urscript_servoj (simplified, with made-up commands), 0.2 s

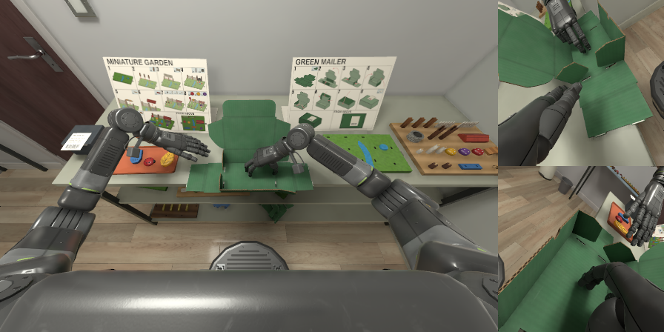R joints 46 32 -57 96 77 -68 -43, 415 -52 816, 1 1 -100, -1 100 1, 82, tips 15 -1 124, 23 94 126, 6 98 125, -10 41 65, -21 39 58. L joints 33 41 -22 94 75 -89 -52, 448 262 856, -3 8 -100, -24 97 9, 29, tips 56 -104 74, 27 -143 96, 4 -153 102, -18 -145 97, -40 -123 86. Torso joints 304. Base. Head 0 55. Camera 76 1 1383, 55 0 -84, 0 -100 0
right: servoj([0.7978, 0.5558, -0.9968, 1.6807, 1.3434, -1.1913, -0.7529])
right: rq_move(37)
right: set_thumb([0.015, -0.001, 0.124])
right: set_index([0.023, 0.094, 0.126])
right: set_middle([0.006, 0.098, 0.125])
right: set_ring([-0.010, 0.041, 0.065])
right: set_little([-0.021, 0.039, 0.058])
left: servoj([0.5713, 0.7212, -0.3806, 1.6347, 1.3098, -1.5547, -0.9078])
left: rq_move(177)
left: set_thumb([0.056, -0.104, 0.074])
left: set_index([0.027, -0.143, 0.096])
left: set_middle([0.004, -0.153, 0.102])
left: set_ring([-0.018, -0.145, 0.097])
left: set_little([-0.040, -0.123, 0.086])
set_torso([0.304])
set_base([0.000, 0.000, 0.0000])
set_head([-0.0006, 0.9597])

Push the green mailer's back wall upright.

right: servoj([0.7896, 0.5519, -1.0148, 1.6674, 1.3165, -1.1913, -0.7460])
right: rq_move(38)
right: set_index([0.023, 0.096, 0.125])
right: set_middle([0.006, 0.095, 0.125])
left: servoj([0.6093, 0.6482, -0.3756, 1.4163, 1.3872, -1.5201, -1.1317])
left: rq_move(176)
set_base([0.000, 0.000, -0.0001])
